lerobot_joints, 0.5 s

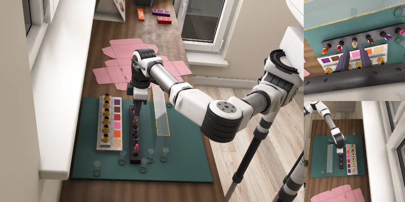R joints -47 98 92 113 84 85 114, 690 -73 916, 1 1 -100, 0 100 1, 26. Torso joints 636. Base. Camera 803 848 1723, -14 -76 -63, -99 7 13
{"j1.pos": -47.3, "j2.pos": 98.2, "j3.pos": 91.9, "j4.pos": 113.4, "j5.pos": 84.0, "j6.pos": 85.1, "j7.pos": 114.0, "grip.pos": 23, "t1.pos": 636.1, "forward.pos": 0.0, "left.pos": 0.0, "turn_left.pos": 0.0}

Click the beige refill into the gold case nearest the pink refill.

{"j1.pos": -47.0, "j2.pos": 95.6, "j3.pos": 96.0, "j4.pos": 113.4, "j5.pos": 88.0, "j6.pos": 82.3, "j7.pos": 113.7, "grip.pos": 23, "t1.pos": 636.1, "forward.pos": 0.0, "left.pos": 0.0, "turn_left.pos": 0.0}
